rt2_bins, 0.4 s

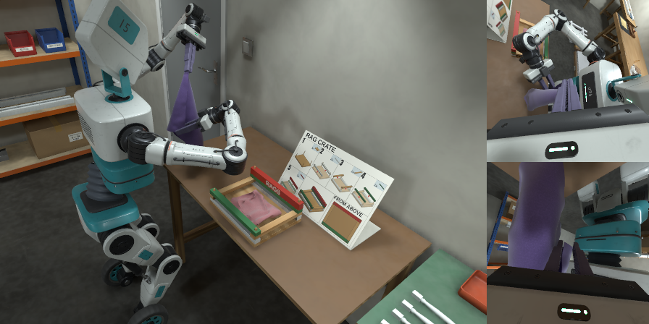R 304 -7 218, -60 62 -50, -72 -70 0, 26. L 363 3 479, -45 -55 -71, -80 -10 59, 2. Base. Camera -269 -1211 941, 51 66 -56, 81 -59 4

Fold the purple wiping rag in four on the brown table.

0 128 127 128 128 128 128 255 128 128 128 128 128 128 248 128 128 128
